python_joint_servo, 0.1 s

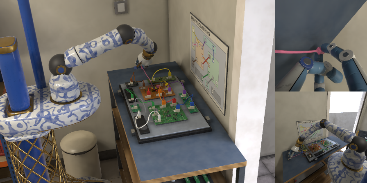R joints 0 68 42 80 6 32 -87, 533 398 38, -10 66 -74, -11 73 67, 17, tips 0 28 102, 11 1 149, -10 0 147. Torso joints 591. Base. Camera 104 -1693 1053, 16 86 -49, 97 -22 -6
arm.servo_j([0.007, 1.183, 0.740, 1.392, 0.097, 0.564, -1.511])
arm.gripper.move(0.017)
arm.move_thumb(0.000, 0.028, 0.102)
arm.move_index(0.011, 0.001, 0.149)
arm.move_middle(-0.010, 0.000, 0.147)
torso.move(0.591)
base.move(0.000, 0.000, 0.000)

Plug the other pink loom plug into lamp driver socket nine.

arm.servo_j([0.019, 1.164, 0.745, 1.404, 0.099, 0.574, -1.508])
arm.gripper.move(0.002)
arm.move_thumb(0.000, 0.028, 0.101)
arm.move_index(-0.001, -0.001, 0.143)
arm.move_middle(0.003, -0.002, 0.141)
